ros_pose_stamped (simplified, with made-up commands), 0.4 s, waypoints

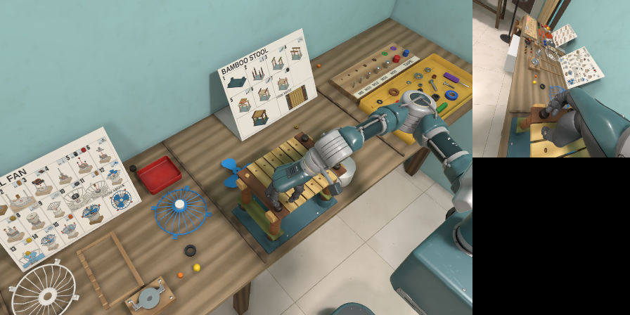R 439 125 245, 0 1 -100, 49 87 1, 27, tips 15 26 125, 23 68 126, 6 68 125, -10 41 65, -21 39 59. Base. Camera 77 578 1181, 48 -37 -80, -61 -79 0
pose: {position: {x: 0.4388, y: 0.1247, z: 0.2447}, orientation: {x: -0.255, y: -0.967, z: -0.007, w: 0.001}}
gripper: {position: 0.0275}
thumb: {thumb_x: 0.0147, thumb_y: 0.0258, thumb_z: 0.1245}
index: {index_x: 0.0235, index_y: 0.0682, index_z: 0.1256}
middle: {middle_x: 0.0062, middle_y: 0.0683, middle_z: 0.1254}
ring: {ring_x: -0.0098, ring_y: 0.0405, ring_z: 0.0655}
little: {little_x: -0.0211, little_y: 0.0390, little_z: 0.0593}
base: {forward: 0.0000, left: 0.0000, turn_left: 0.000}

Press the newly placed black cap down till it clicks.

pose: {position: {x: 0.4395, y: 0.1209, z: 0.2582}, orientation: {x: -0.256, y: -0.967, z: -0.002, w: 0.000}}
gripper: {position: 0.0281}
thumb: {thumb_x: 0.0147, thumb_y: 0.0254, thumb_z: 0.1245}
index: {index_x: 0.0235, index_y: 0.0689, index_z: 0.1261}
middle: {middle_x: 0.0071, middle_y: 0.0674, middle_z: 0.1253}
ring: {ring_x: -0.0103, ring_y: 0.0405, ring_z: 0.0650}
little: {little_x: -0.0216, little_y: 0.0391, little_z: 0.0587}
base: {forward: 0.0007, left: -0.0007, turn_left: 0.000}
